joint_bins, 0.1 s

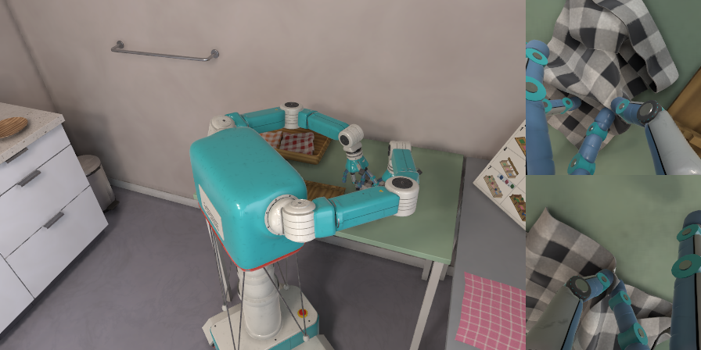R joints 85 31 -79 68 92 -82 -146, 552 -114 26, -2 2 -100, -95 -31 2, 0, tips 0 -9 126, 81 0 120, 0 3 126, -75 0 122. L joints 82 23 -67 87 77 -80 99, 472 -30 63, 11 -22 -97, -93 -36 -2, 0, tips 0 6 124, 76 0 122, 0 -7 124, -75 0 122. Torso joints 370. Base. Camera -340 -948 1095, 31 72 -62, 88 -46 -9

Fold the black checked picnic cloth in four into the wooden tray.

129 129 129 129 129 127 130 0 128 128 128 128 128 128 128 128 128 128 128 128 128 128 128 128 128 128 128 0 128 128 128 128 128 128 128 128 128 128 128 128 128 128 128 128
